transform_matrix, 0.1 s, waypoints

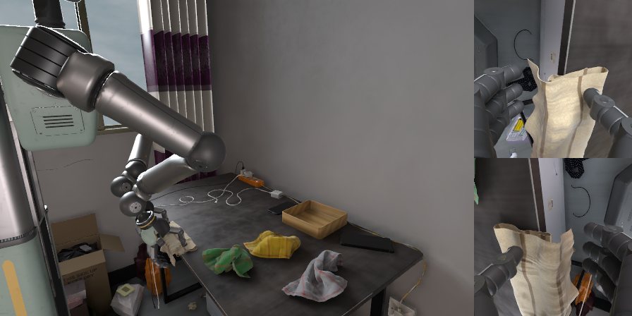R 291 -53 739, 46 6 -89, -88 -9 -46, 67, tips 0 -43 145, 23 42 146, 0 41 147, -23 42 147. L 274 141 739, 46 5 -88, 88 10 47, 68, tips 0 44 145, 23 -42 147, 0 -42 147, -23 -41 147. Base. Camera 146 -873 1255, 43 87 -23, 89 -45 -4
right matrix: 0.110 -0.884 0.455 0.291 -0.994 -0.094 0.057 -0.053 -0.008 -0.459 -0.889 0.739; gripper: 0.067; thumb: 0.000 -0.043 0.145; index: 0.023 0.042 0.146; middle: 0.000 0.041 0.147; ring: -0.023 0.042 0.147
left matrix: -0.107 0.879 0.464 0.274 0.994 0.096 0.049 0.141 -0.002 0.467 -0.884 0.739; gripper: 0.068; thumb: 0.000 0.044 0.145; index: 0.023 -0.042 0.147; middle: 0.000 -0.042 0.147; ring: -0.023 -0.041 0.147
base: 0.000 0.000 0.000

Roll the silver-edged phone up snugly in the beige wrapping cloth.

right matrix: 0.110 -0.884 0.455 0.291 -0.994 -0.094 0.059 -0.053 -0.009 -0.459 -0.889 0.733; thumb: 0.000 -0.044 0.145; middle: 0.000 0.042 0.146; ring: -0.023 0.042 0.146
left matrix: -0.108 0.880 0.463 0.274 0.994 0.096 0.049 0.141 -0.001 0.466 -0.885 0.733; gripper: 0.069; ring: -0.023 -0.042 0.147
base: 0.001 0.000 0.000
